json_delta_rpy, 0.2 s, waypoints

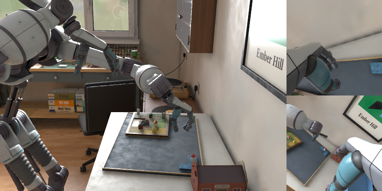R 485 -308 449, 0 0 -100, 97 25 0, 119, tips 21 -14 152, 30 130 154, 6 130 155. L 817 -19 108, -1 0 -100, -85 -52 1, 35, tips 21 -30 153, 33 -85 155, 9 -86 154. Camera 820 -1334 716, -14 94 -32, 99 15 1

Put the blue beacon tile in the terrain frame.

{"right": {"position": {"x": 0.1, "y": 0.2, "z": 1.0}, "rotation": {"roll": 0.2, "pitch": -0.1, "yaw": 0.0}, "thumb": {"thumb_x": -0.1, "thumb_y": 0.1, "thumb_z": 0.0}, "index": {"index_x": 0.0, "index_y": -0.1, "index_z": 0.0}, "middle": {"middle_x": -0.1, "middle_y": 0.0, "middle_z": 0.0}}, "left": {"position": {"x": 23.0, "y": -65.9, "z": 1.0}, "rotation": {"roll": 0.0, "pitch": -0.5, "yaw": 6.0}, "grip": 0.30, "thumb": {"thumb_x": 0.1, "thumb_y": 0.3, "thumb_z": 0.0}, "index": {"index_x": 0.0, "index_y": 0.4, "index_z": 0.0}, "middle": {"middle_x": 0.0, "middle_y": -0.7, "middle_z": 0.0}}}
